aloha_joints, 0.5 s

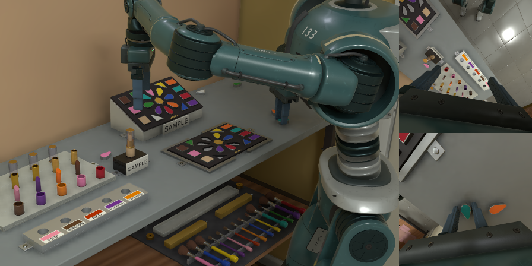R joints 14 113 -87 118 -104 17 -8, 112 -517 859, 1 0 -100, 41 -91 0, 30. L joints 102 14 -92 82 -78 92 -112, 481 16 1125, 0 0 -100, 0 100 0, 110. Torso joints 478. Base. Camera 283 1395 1672, 4 -91 -42, -100 -6 3
[1.783, 0.250, -1.611, 1.431, -1.369, 1.612, -1.959, 1.00, 0.242, 1.980, -1.522, 2.060, -1.818, 0.289, -0.146, 0.27, 0.478, 0.000, 0.000, 0.000]

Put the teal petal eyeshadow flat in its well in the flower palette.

[1.783, 0.250, -1.611, 1.431, -1.369, 1.612, -1.959, 1.00, 0.243, 1.977, -1.524, 2.057, -1.823, 0.290, -0.142, 0.22, 0.478, 0.000, 0.000, 0.000]
